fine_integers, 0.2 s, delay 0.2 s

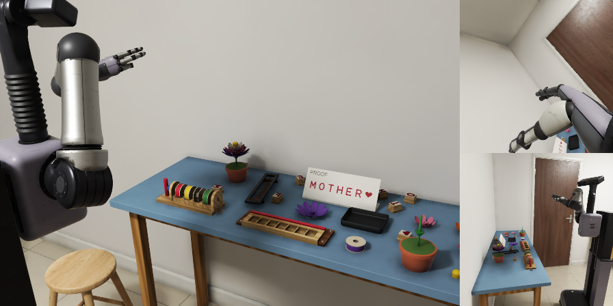R 408 113 564, 99 8 14, 4 -97 25, 81, tips 13 -11 103, 20 89 104, 5 90 105, -8 33 56. Base. Camera -320 -996 740, 66 66 -35, 69 -72 -5
40844,11288,56443,19499,3294,22608,8060,1263,-1059,10321,1983,8890,10431,523,8960,10529,-807,3339,5604,0,0,0

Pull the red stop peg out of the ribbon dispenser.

40743,11429,56500,19485,3284,22610,8060,1251,-1032,10330,1990,8894,10430,530,8961,10529,-805,3339,5593,-1106,10350,1580
